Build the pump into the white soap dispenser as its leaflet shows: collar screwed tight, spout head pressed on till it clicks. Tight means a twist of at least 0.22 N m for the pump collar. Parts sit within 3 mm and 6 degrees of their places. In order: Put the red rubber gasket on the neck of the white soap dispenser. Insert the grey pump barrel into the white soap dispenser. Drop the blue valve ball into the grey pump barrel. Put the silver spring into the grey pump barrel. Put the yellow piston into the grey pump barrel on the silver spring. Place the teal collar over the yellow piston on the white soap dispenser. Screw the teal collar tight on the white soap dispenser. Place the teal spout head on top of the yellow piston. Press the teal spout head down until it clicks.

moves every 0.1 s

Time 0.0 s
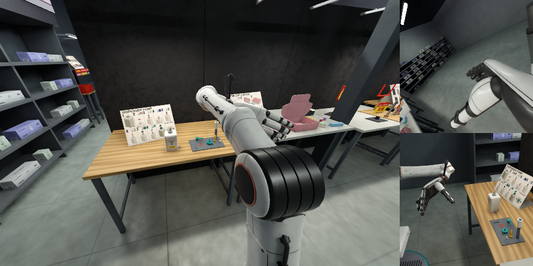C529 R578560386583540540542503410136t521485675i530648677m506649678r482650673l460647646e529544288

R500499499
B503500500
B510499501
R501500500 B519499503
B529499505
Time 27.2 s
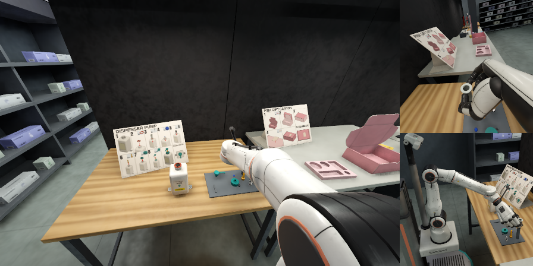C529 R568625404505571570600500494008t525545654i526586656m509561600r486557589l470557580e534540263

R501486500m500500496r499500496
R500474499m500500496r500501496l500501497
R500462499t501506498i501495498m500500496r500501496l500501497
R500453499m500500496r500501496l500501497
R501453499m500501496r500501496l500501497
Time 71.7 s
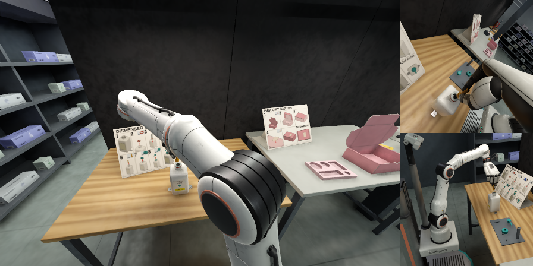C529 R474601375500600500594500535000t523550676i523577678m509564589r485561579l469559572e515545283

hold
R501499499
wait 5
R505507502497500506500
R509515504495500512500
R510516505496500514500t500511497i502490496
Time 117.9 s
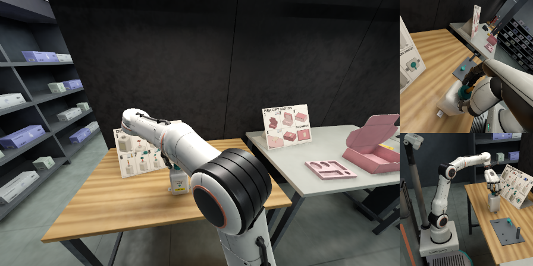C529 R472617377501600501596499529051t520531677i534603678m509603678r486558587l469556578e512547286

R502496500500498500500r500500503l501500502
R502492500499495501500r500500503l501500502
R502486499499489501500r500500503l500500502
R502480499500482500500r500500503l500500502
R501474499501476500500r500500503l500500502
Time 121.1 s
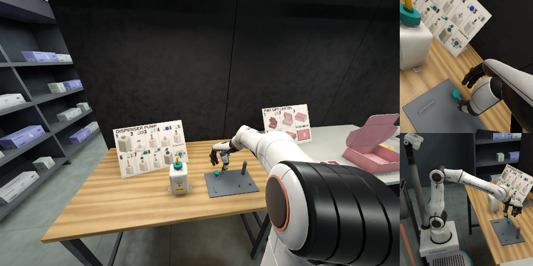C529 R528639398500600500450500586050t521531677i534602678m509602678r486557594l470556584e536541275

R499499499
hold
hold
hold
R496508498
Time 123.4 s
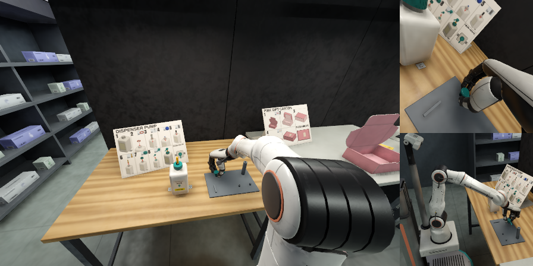C529 R525651397500600500450500586026t522543676i533590678m509591677r486557592l470556583e536542278

Rr500500496l501501496
R500496500t501513497r500500496l501501496
R500491500t501512497r500500496l501501497
R500484500r500501496l500501497
R500478499t501513496i500493498r500501496l500501497
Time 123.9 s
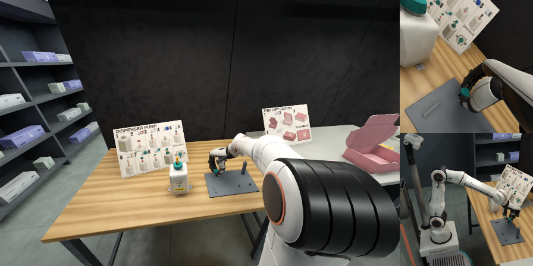C529 R525649397500600500450500586024t522544676i533589678m509591677r486557586l470557577e536542276

R500476499
R500478499t501514497i499493498m499493498r499501496l500501497
R501484500
Rr499502498l500501498
Rt501514496i499493498r500502499
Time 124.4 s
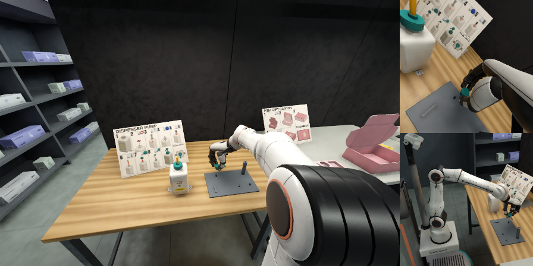C529 R525638397500600500450500586024t522545676i534589678m508590677r486559580l469559573e536541273

R500500499r500502499
R500499499
R496493497500503500500
R490484495500509500500
R484477491500515500500
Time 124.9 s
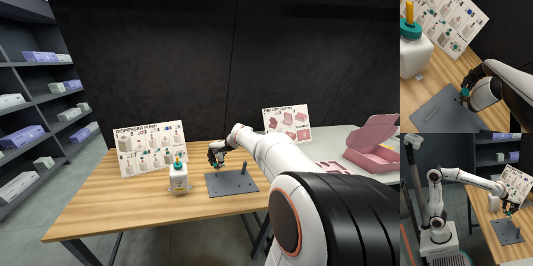C529 R522634395500600499458500591023t522545676i534589678m508590678r486561580l469559572e535541270

R481475490500517500500
R480475489500518500500
R479475489500518500500
R478476489500518500500
R479477490500518500500
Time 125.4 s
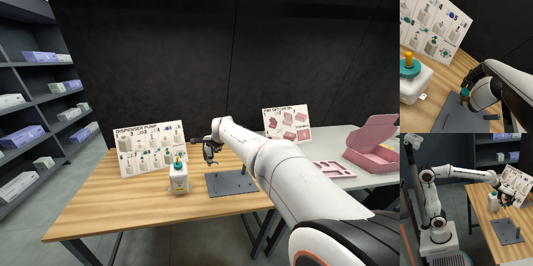C529 R511621390500600500491500600023t522545676i534589678m508590678r486561580l469559572e535541257

R478476490500520500500
R475473488500522500500
R472471486499524500500
R470470486499527500500
R469470485499528500500
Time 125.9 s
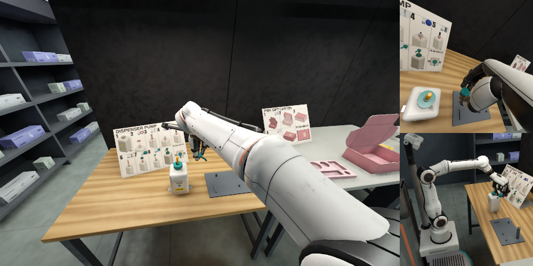C529 R497606383499600501536499593023t522545676i534589678m508590678r486561580l469559572e537541256

R468471484499528500500
R468473484498528500500
R468477485497527500500
R470481486497526500500
R475488488497522500500
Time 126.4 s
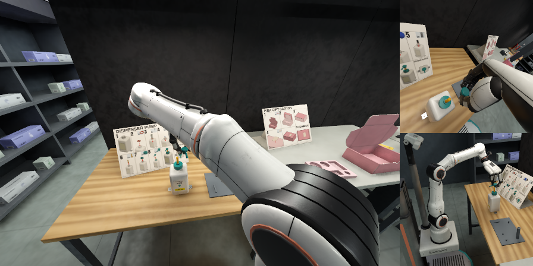C529 R480593375500600503577498563023t522545676i534589678m508590678r486561580l469559572e528541270

R480495490497517500500t500514496i498492498m500492497
R487502493497511500500
R493506496497506501500
R498505498
R500503499
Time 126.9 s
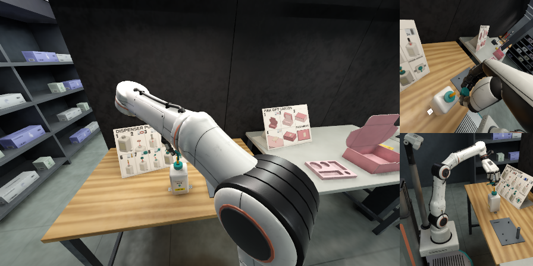C529 R475593373500600500586500551023t521545676i533589678m508590677r486561580l469559572e521543277

R501501499499500500500
R501500499
hold
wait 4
R502499499
hold
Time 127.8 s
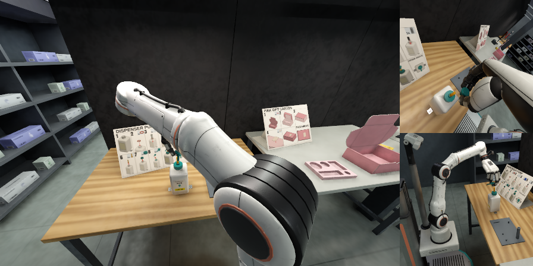C529 R475594373500600499586500551023t521545676i533589678m508590677r486561580l469559572e521543277

R502499500
hold
hold
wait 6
R497506504502500501500
R494513509503500501500
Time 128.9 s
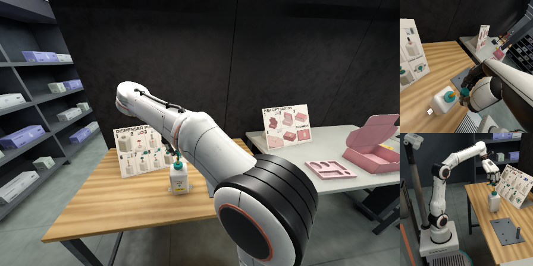C529 R475595373499600501586500551023t521545676i533589678m508590677r486561580l469559572e520543277

R494513508502500501500
R497508505
R499505503501500501500
R501504502
R502503500
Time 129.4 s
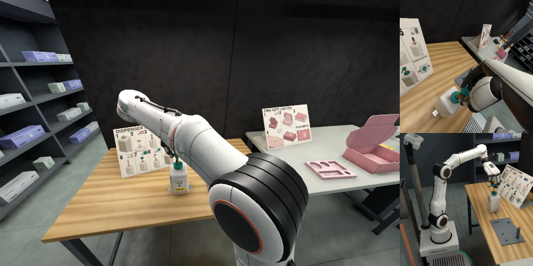C529 R473600377499600502586500551023t521545676i533589678m508590677r486561580l469559572e519543279

R501502499
R501501499
hold
hold
R501502499
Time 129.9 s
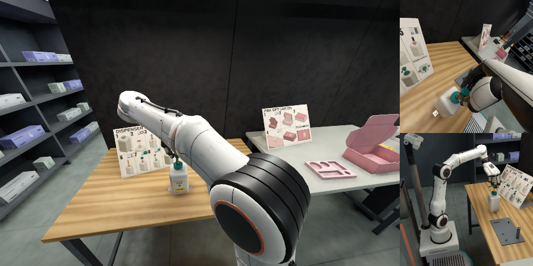C529 R473600377498600503586500551023t521545676i533589678m508590677r486561580l469559572e519543278

R501504499
hold
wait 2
Rt500507498i499496499m500496499
Rt500501500i500499500m500499500
Rt500499500i500501500m500501500
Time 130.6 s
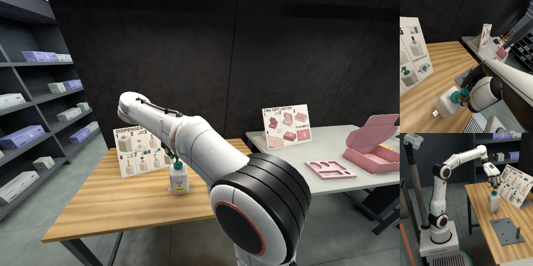C529 R473601377498600503586500551025t521543676i533589678m508591677r486561580l469559572e519543278

Rt500499500i500502500m500502500
Rt500498500i500503500m500502500
Rt500498500i500503500m500503500
Rt500496500i500503500m500503500r500499502l500499502
Ri500503500r500499505l501498505
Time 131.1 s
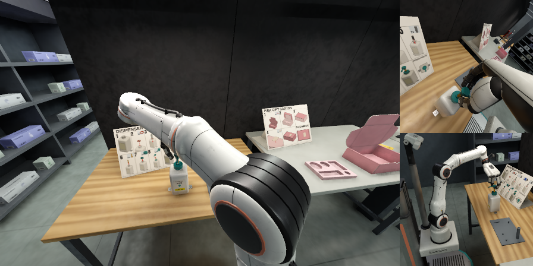C529 R473602376498600503586500551032t521540676i533593678m508594677r486560580l469559573e519543278

Rr500498505l501496506
Rr500498509l501498507
R501497500t500499500
R501493500r500499506l500501504
R501488499500500499500r500500503l500500503
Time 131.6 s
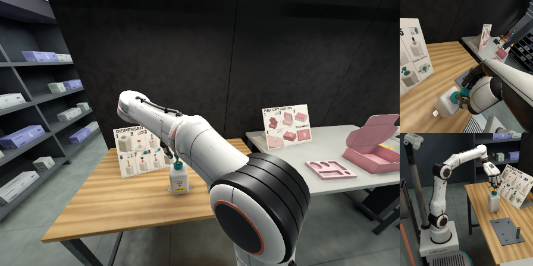C529 R473600377499600503586500551036t521538676i533595678m508595678r486557592l469556583e519543278

R500483499499500496500r500500502
R500484499499500495500l501499501
R500492499
R501498500
hold
